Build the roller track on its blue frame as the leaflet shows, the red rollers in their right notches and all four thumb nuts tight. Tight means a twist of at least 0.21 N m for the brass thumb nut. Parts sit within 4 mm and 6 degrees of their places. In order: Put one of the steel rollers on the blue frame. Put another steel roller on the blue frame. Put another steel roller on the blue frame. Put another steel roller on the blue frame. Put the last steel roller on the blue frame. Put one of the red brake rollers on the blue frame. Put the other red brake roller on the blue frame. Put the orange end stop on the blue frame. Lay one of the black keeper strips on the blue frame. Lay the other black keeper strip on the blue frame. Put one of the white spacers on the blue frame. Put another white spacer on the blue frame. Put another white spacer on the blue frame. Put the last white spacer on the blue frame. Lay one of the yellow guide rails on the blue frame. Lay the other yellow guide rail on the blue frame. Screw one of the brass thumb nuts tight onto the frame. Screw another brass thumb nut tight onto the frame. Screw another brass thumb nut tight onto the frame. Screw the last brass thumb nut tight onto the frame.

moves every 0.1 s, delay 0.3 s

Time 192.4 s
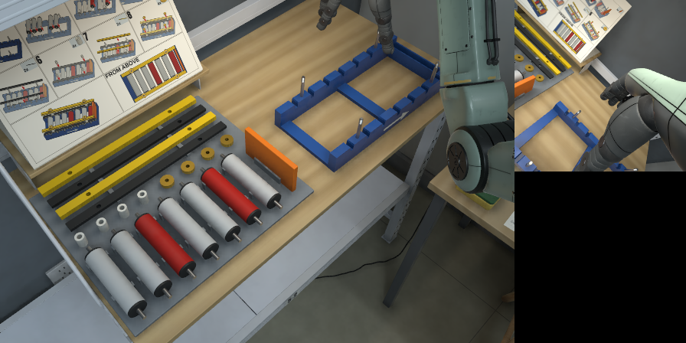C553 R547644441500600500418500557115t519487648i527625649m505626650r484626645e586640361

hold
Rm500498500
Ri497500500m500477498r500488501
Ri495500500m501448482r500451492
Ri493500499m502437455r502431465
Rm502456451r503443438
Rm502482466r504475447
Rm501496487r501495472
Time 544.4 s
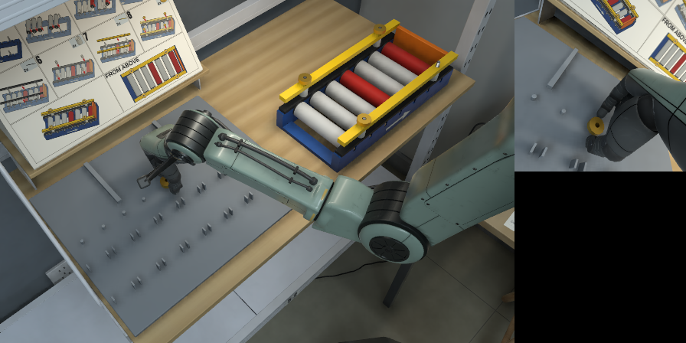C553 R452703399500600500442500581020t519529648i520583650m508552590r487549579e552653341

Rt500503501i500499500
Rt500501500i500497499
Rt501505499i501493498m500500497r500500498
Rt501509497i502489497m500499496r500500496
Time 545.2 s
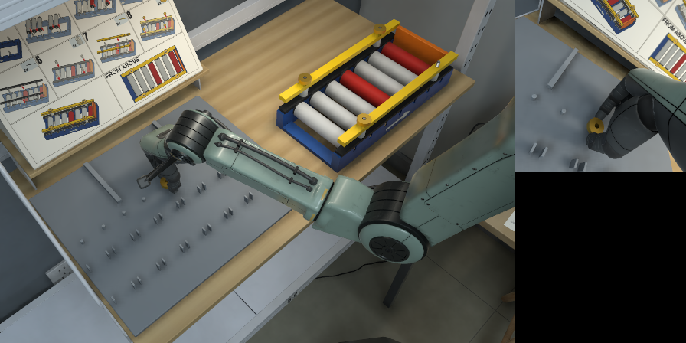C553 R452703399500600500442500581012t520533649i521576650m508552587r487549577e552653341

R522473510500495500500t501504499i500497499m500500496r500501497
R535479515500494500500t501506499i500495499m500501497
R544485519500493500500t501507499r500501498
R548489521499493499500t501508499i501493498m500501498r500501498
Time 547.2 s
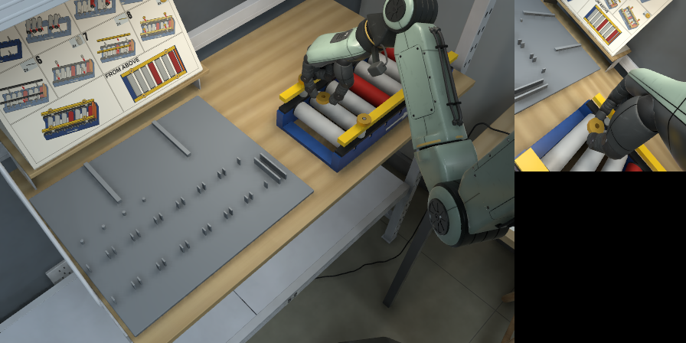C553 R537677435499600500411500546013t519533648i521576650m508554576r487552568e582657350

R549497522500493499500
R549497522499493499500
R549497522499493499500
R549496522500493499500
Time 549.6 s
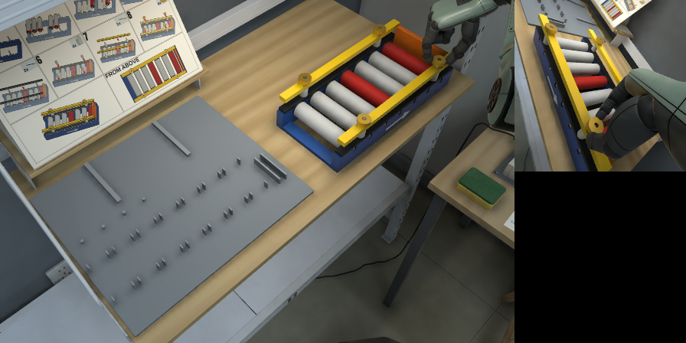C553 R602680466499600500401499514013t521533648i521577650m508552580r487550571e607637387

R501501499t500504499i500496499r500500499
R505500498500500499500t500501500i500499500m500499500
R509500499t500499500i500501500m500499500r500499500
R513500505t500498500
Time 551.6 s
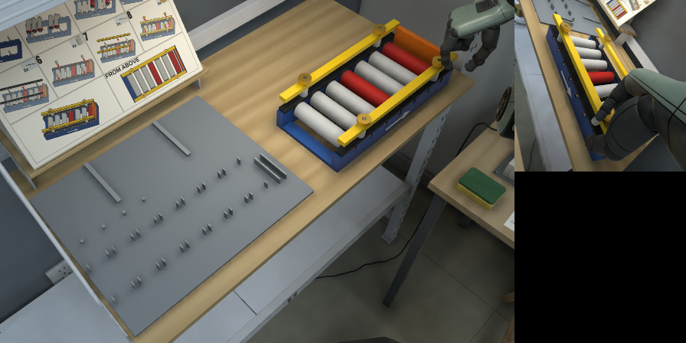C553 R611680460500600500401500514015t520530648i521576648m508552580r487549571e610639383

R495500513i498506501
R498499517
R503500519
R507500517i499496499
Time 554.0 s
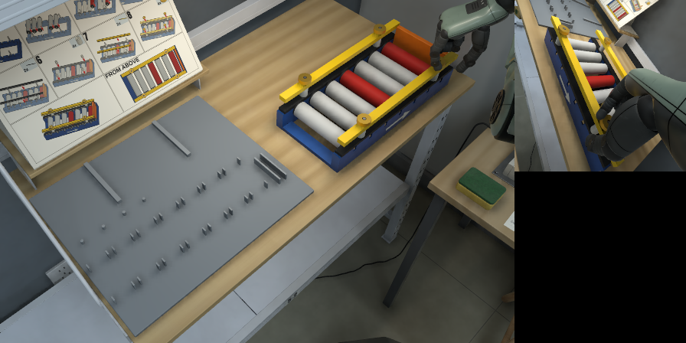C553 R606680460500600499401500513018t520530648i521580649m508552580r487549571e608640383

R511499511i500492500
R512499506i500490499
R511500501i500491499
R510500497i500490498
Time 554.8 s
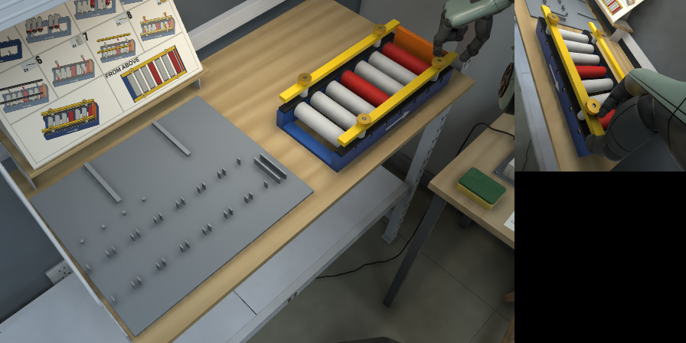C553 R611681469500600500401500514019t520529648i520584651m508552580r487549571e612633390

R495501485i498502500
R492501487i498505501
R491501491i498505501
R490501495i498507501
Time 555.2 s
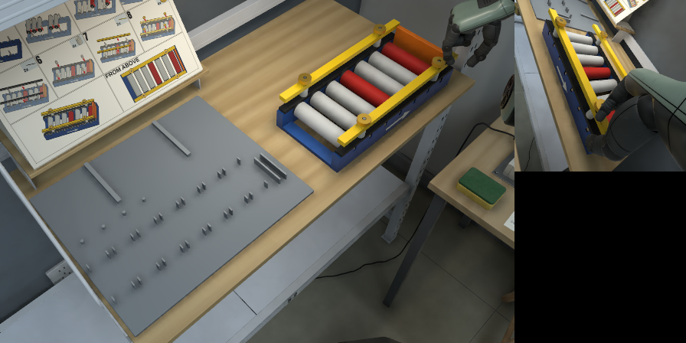C553 R613680463500600500401500514015t520530648i521574648m508552580r487549571e612636386

R489501499i498507501
R490500505i498506501
R492500509i498507501
R495500513
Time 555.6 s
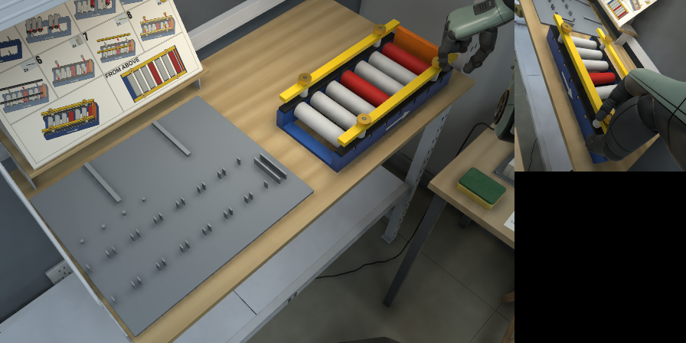C553 R610681459500600500401500514016t520530648i521577649m508552580r487549571e609640382

R499499518i497507501
R503500521
R507501518i499496499
R510500513i499493499
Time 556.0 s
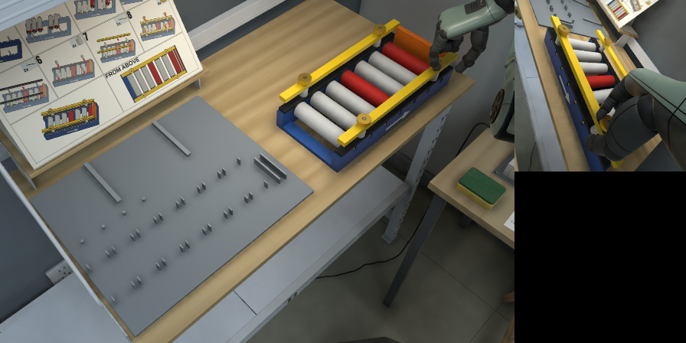C553 R606681460500600499401500513019t520530648i521582650m508552580r487549571e608639384

R512498508i500492499
R512499503i500491499
R512499500i500490498
R511500495i500490498
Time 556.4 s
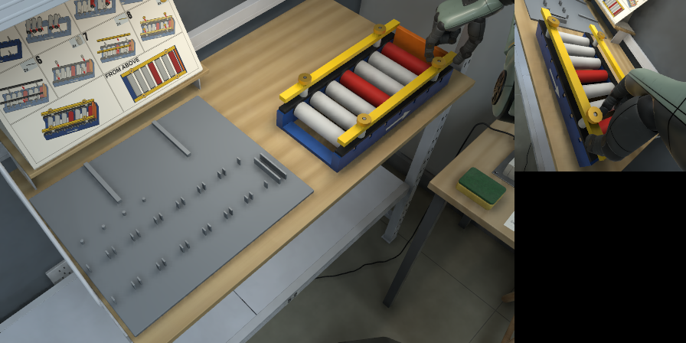C553 R607681468500600499401500513022t520529648i519589651m508552580r487549571e610635389

R509500490i500491498
R505500486
R501500484
R497500484i499501500
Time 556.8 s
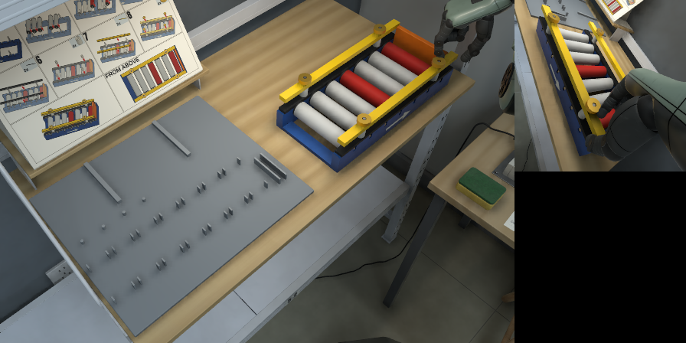C553 R612681469500600500401500514019t520529648i520582650m508552580r487549571e612633390

R494501486i498503501
R491501489i498504501
R490501493i498505501
R490501497i498506501
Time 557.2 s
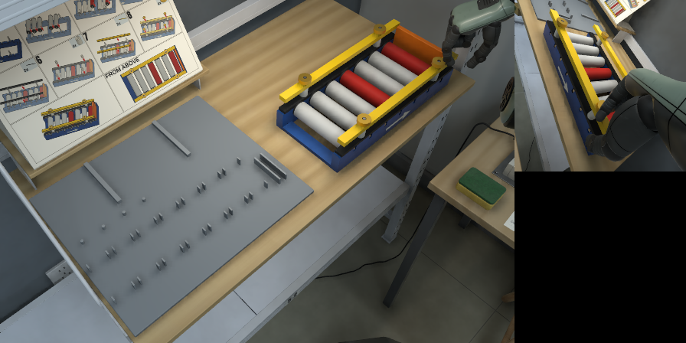C553 R613680463500600500401500514015t520529648i521575648m508552580r487549571e612637385

R489500502i497507501
R491500507i498505501
R493500511
R497500515i497506501
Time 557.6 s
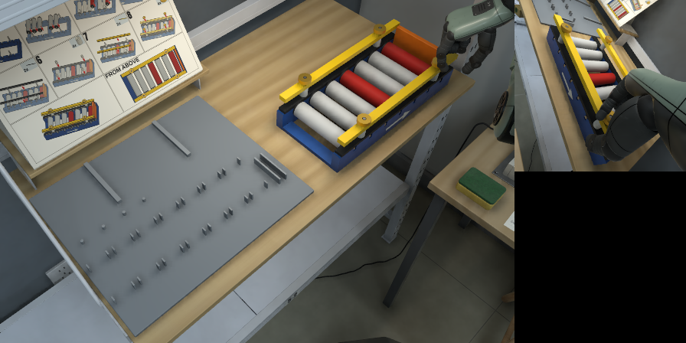C553 R609681459500600500401500514017t520530648i520578649m508552580r487549571e609640382

R500499518i497506501
R502500513
Ri499495499
Ri499494499
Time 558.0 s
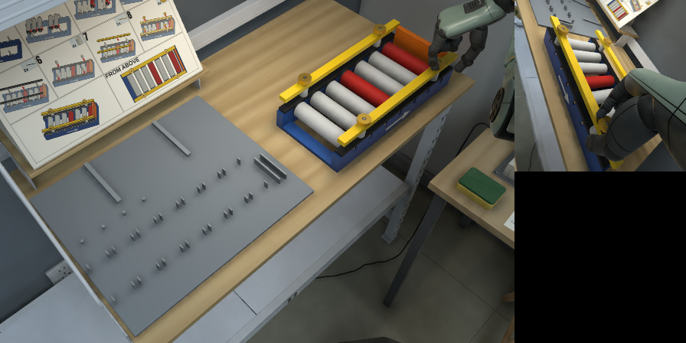C553 R606681461500600499401500513020t520530648i520585651m508552580r487549571e608639384

Ri500492498
R503500502i500490498
R506500508i500489498
R509499512i500488498
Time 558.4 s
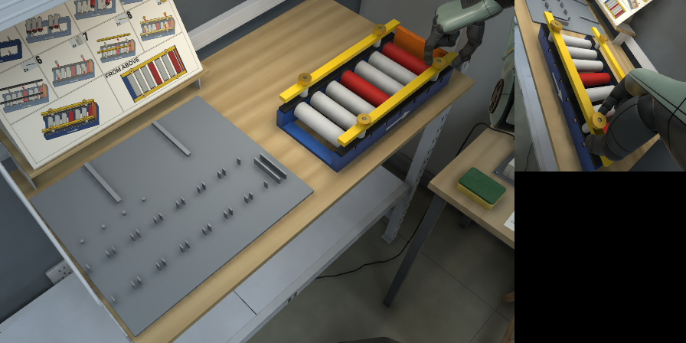C553 R605681465500600499401500513022t520529648i519589651m508552580r487549571e608637386

R512499511i501487498
R514499506i501486498
R513500501
R511500496i500490498
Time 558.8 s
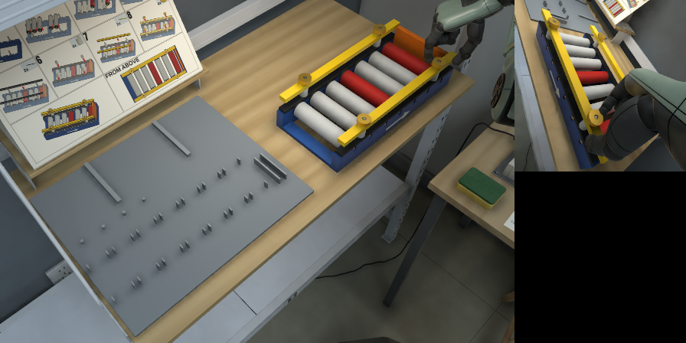C553 R606681467500600500401500513021t520529648i519587650m508552580r487549571e609635389

R509500492
R507500489i499499499
R503500488i499507501m500500503r500500504
R500500487t499499501i498509502m500498504r500499506
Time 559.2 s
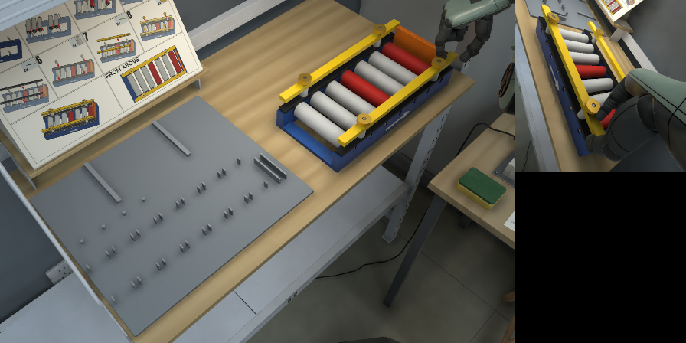C553 R612681469500600500401500514015t520529648i521575649m508552580r487549571e612633390

R496500487i498510502m500498504r500499506
R493500487i499510501m500500503
R490501489i499510501
R488501494i498510501m500501502
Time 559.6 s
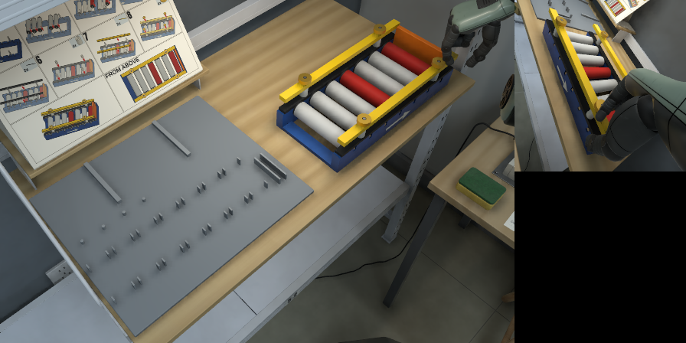C553 R613680464500600500401500514015t520529648i521576649m508551582r487549575e612636386

R487501499i498511502
R489500504m499501502
R491500509i498508501
R494500512i499504500
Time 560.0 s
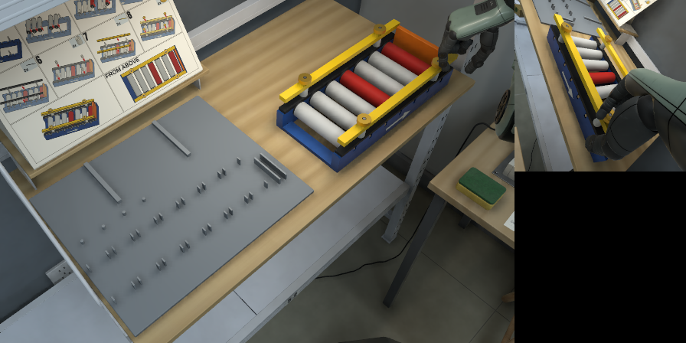C553 R610681459500600500401500514018t520528649i521580649m509551586r487548578e610640382

R498500515
R501500516i499498500
R505500515i499496500
R508499514i500493499
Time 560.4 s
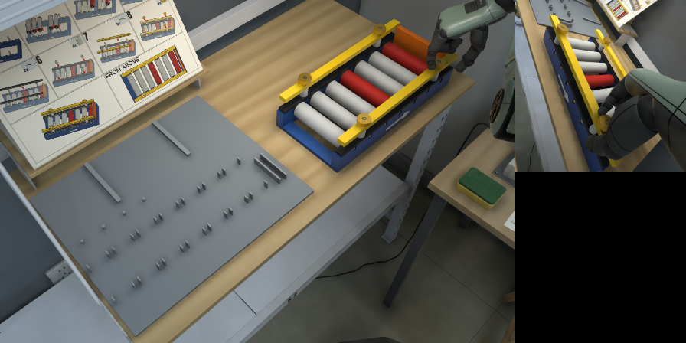C553 R606681461500600499401500513024t519528649i519590651m508552587r487548578e608639384

R510499510i500491499
R511500505i500491499
R511500501i501490499
R510500497
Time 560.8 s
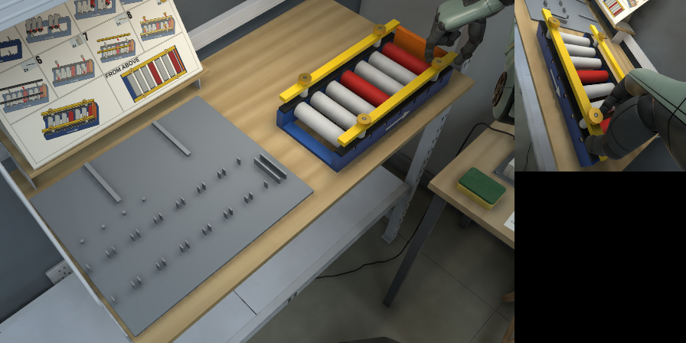C553 R607681468500600499401500513024t519528649i519591651m508552587r487548578e610635389

R508500492i500493499
R509500489
R512500489i500495499
R511500495i500499499
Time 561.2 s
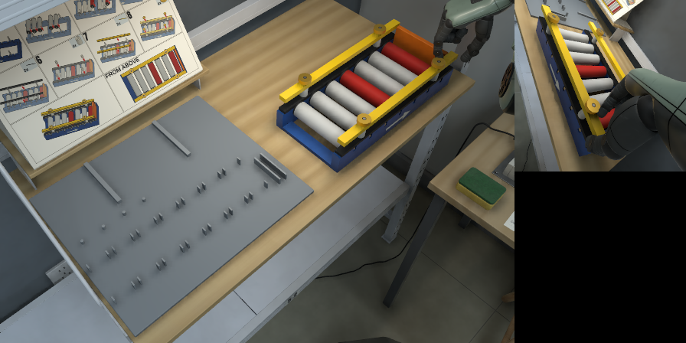C553 R612681469500600500401500514021t519528649i520585650m508552587r487548578e612633390

R502500508i499502500m500500501
R491500517i499504501r500500501
R482500516m500500502
R478500508i500502500r500500501
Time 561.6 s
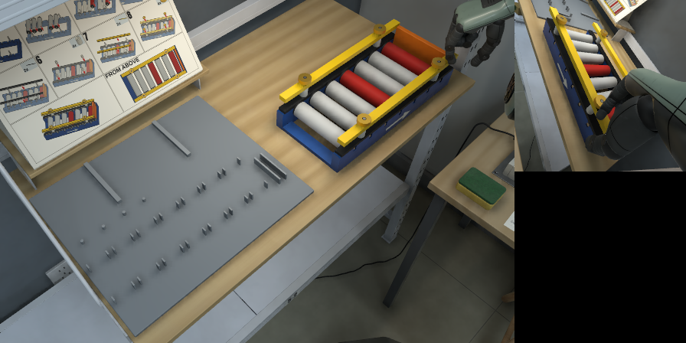C553 R616681465500600500401500514018t519529649i520579649m508552587r487548578e614634388

R477499499r500500501
R480499491
R485500484
R490502484
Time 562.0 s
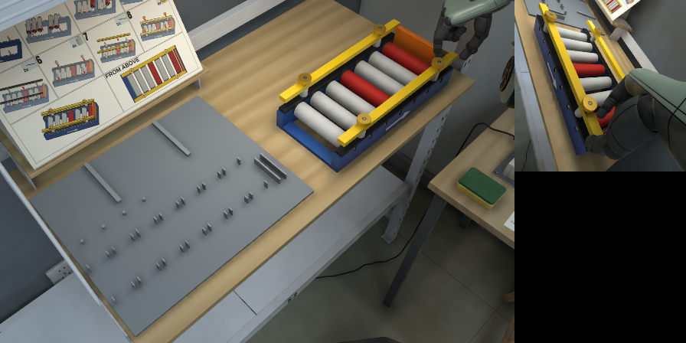C553 R610681471500600499401500513020t519529649i520583650m508552589r487548579e611631392

R495503491
R499503497
hold
hold
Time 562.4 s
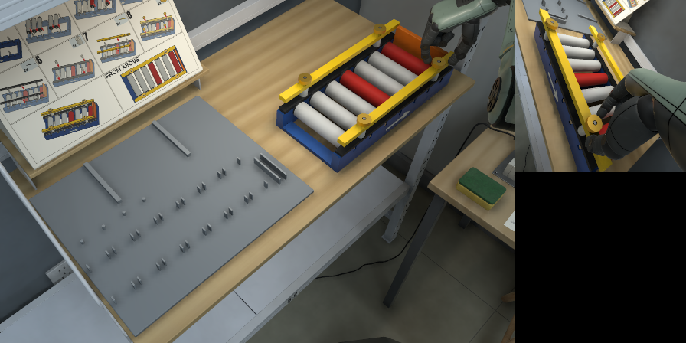C553 R603681466500600500401500514020t519529649i520583650m508552589r487548579e607638386

hold
hold
R503498489
R506496480
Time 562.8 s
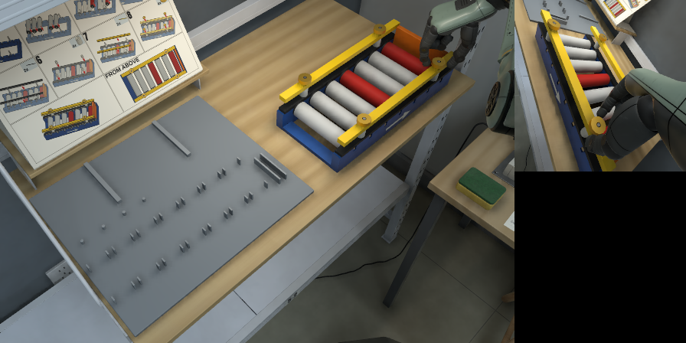C553 R603682465500600500401500514020t519529649i520583650m508552589r487548580e607638386

R508498488
R508499503
R505500513
R502501516i499500500
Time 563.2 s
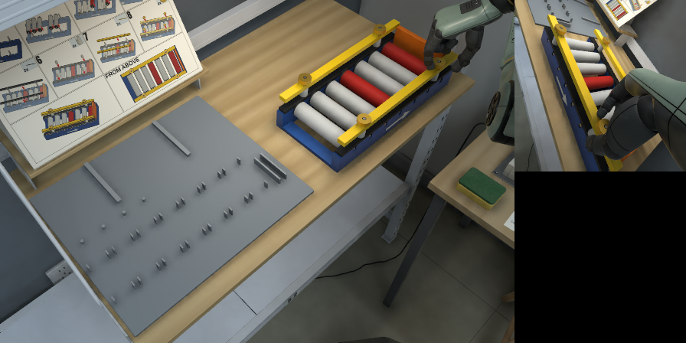C553 R604681460500600500401500514020t519529649i520583650m508552589r487548580e607641382

R504500517
R507500515i499494500
R509500512i499491499
R508500508i500490499
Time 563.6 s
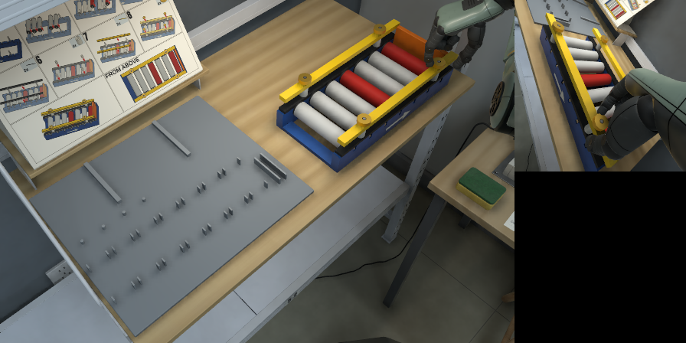C553 R606681464500600499401500513023t519529649i520589651m508552589r487548580e608638386

R501500507i501490499
R493499506i501490498
R488499498i500494499
R487500490i499502500
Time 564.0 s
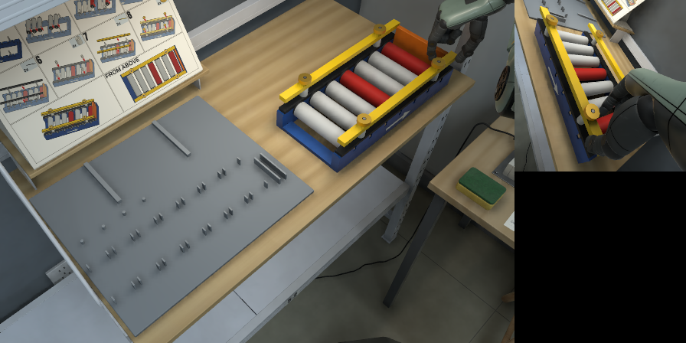C553 R608681469500600499401500514022t519528649i519587651m508552589r487548580e610634390

R490502487i499504501
R494503488i499504500
Ri500502500
R500501498
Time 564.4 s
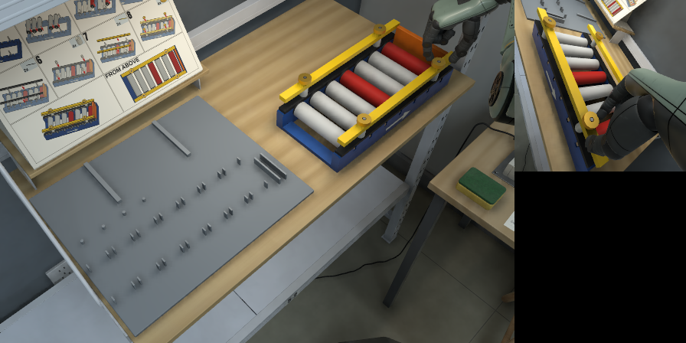C553 R604681467500600500401500514019t519529649i520581650m508552589r487548580e608635389

hold
hold
R500500500500495500500
R500500500500490500500
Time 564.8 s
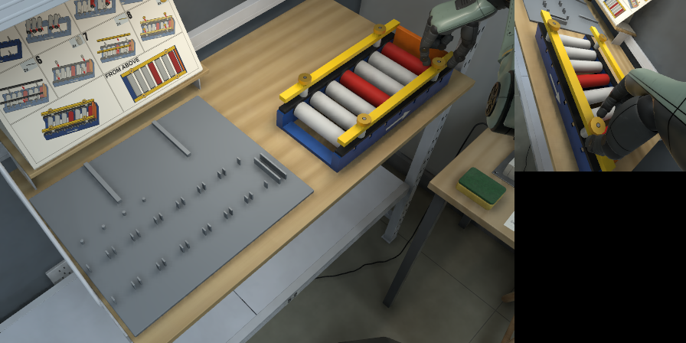C553 R603681465500600500401500514020t519529649i520583650m508552589r487548580e607638386

R500500501500488500500
R500500500500489500500
R500499500500494500500
hold
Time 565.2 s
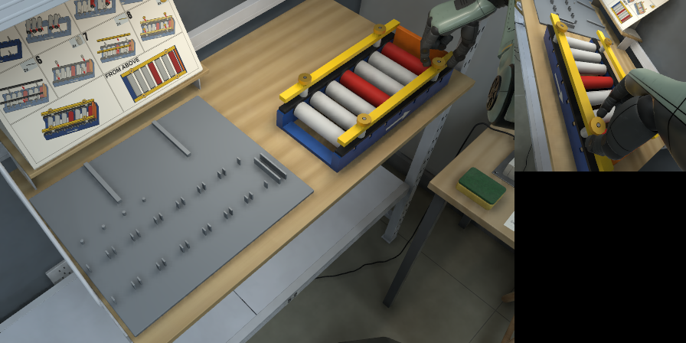C553 R603682465500600500400500504020t519529649i520583650m508552589r487548580e607637388

hold
R500500500
Rt500504499i500499500
Rt500507499i500496500
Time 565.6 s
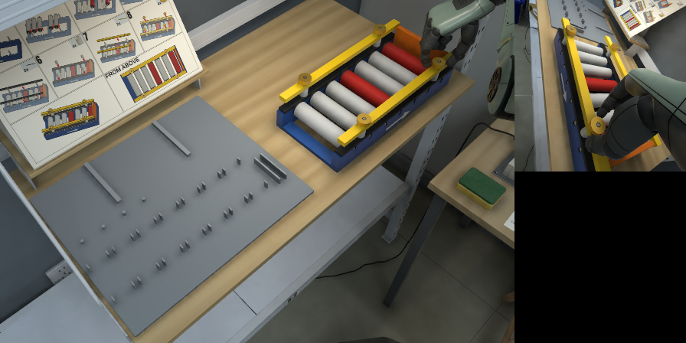C553 R603681465500600500400500496020t519529649i520583650m508552589r487548580e607634390

Rt500506500
Ri500496500
Rt500498500i500496500
Ri500498500
Rt501511497i502490497m500500499r500500499
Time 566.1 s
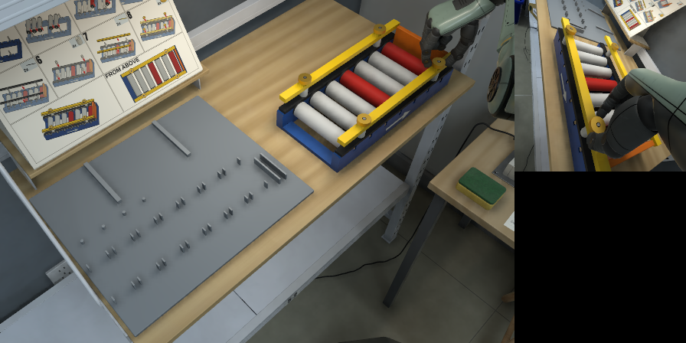C553 R603682465500600500400500496013t520534648i520580650m508552589r487548580e607634390

Rt502523493i503480493m500500496r500500496
Rt503531489i505472489
Rt503529490m500500496r500500496
R500500500500501500500m500500496r500500497
R500500499500511500500t502527491m500500496r500500497
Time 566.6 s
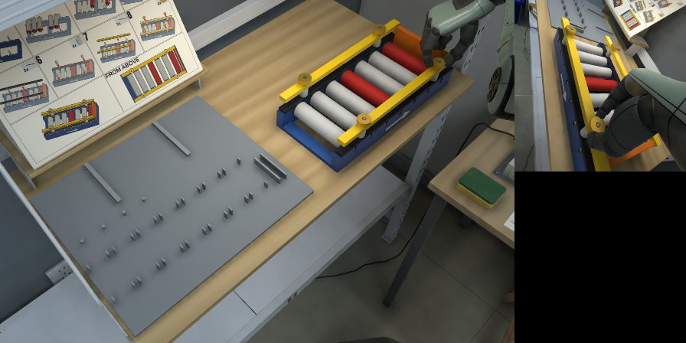C553 R603682465500600500400500496010t520536648i521577649m508552588r487548578e607634390

R500500499500521500500t502527490m500500496r500501497
R500500499500524500500
R500500500500524500500m500500496r500501497
R500500501500522500500t508527491r500501497
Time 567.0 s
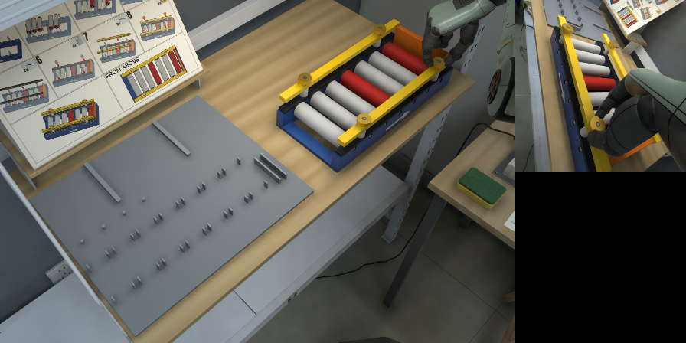C553 R603682465500600500400500504009t519537648i523577650m508552582r487548573e607636388

R500500501500520500500
R500499501501519500500t509527490m500501498r500501498
R500499500501518500500
R500500500500516500500t510528490i502474490m500502499r499502499
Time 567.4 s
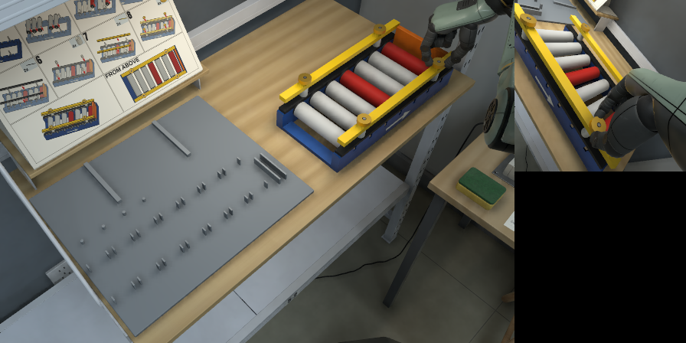C553 R603682465500600499408500538008t515537648i523577649m508552578r487550569e605643379

R500500501500515500500
R500499501500515500500
R500500500500514500500
R500500500501513499500t511528490
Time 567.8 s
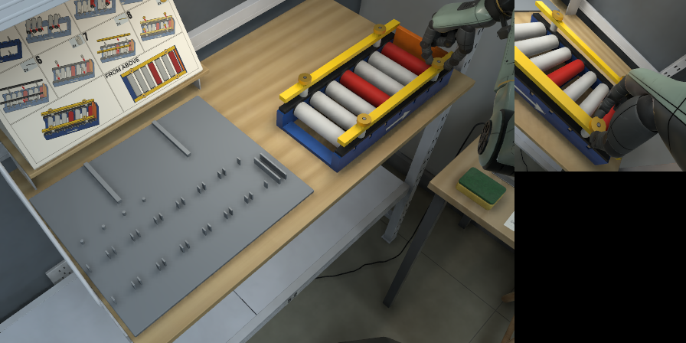C553 R603682465500600499421500561009t516537648i523576649m508554576r486551567e603647372

R500500500501513499500
R500500500500513500500
R500500500500512500500
R500500501500512500500t512529490i502475491
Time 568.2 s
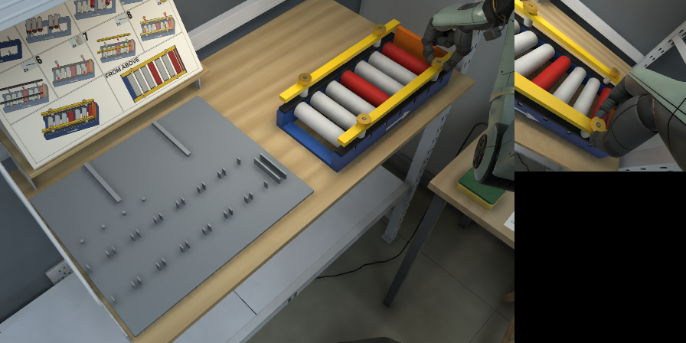C553 R603682465500600500436500577010t516537648i522576649m508554576r486552567e600650367

R500500500500512500500
R500500500500511500500
R500500500500511500500t513529489
R500500500500511499500
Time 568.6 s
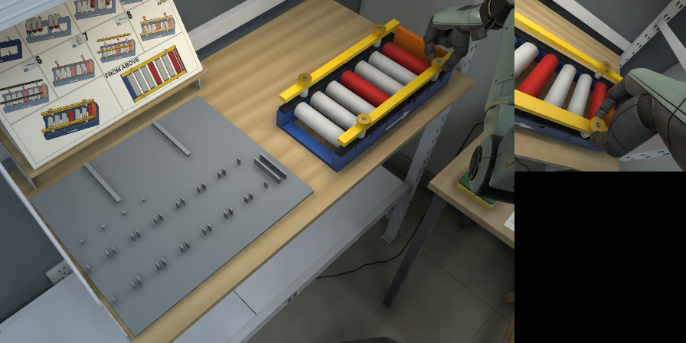C553 R603682465500600500450500587010t516537648i522576649m508554576r486552567e598652364

R500500500500511499500
R500500500500511500500t514530489
R500500500500510500500
R500500500500507500500
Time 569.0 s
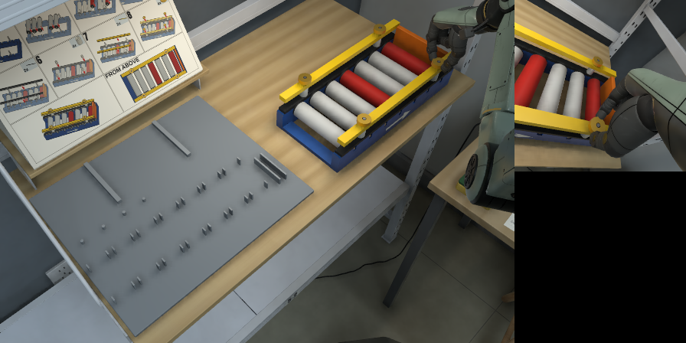C553 R603682465500600500465500594010t516536648i521577649m508554576r486552567e596654361

hold
Rt516530489i504475491
hold
R500500500500502500500
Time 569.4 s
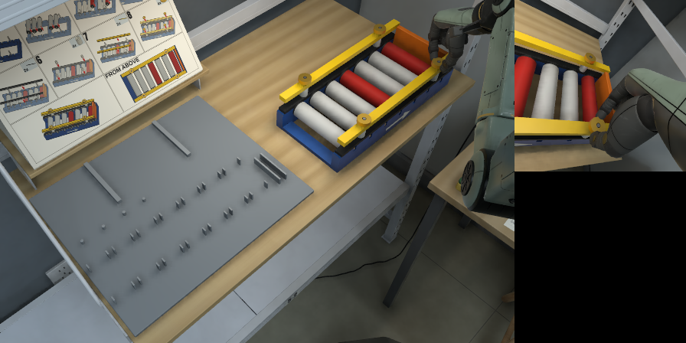C553 R603682465499600500476500597010t515536648i521577649m508554576r486552567e595654359

R500500500500507500500
R500500500500512499500
R500500500500514499500
R500500500500513500500
R496500500500512501500
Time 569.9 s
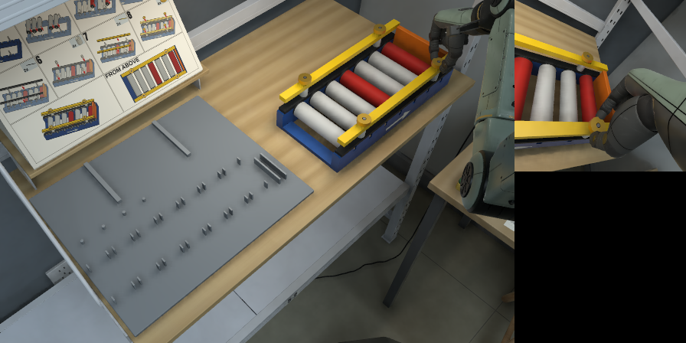C553 R603682465499600500482500598010t516536648i521577649m508554576r486552567e595655358

R495500500500512500500
R493500501500511500500
R493500501500510500500
R494500501500510500500
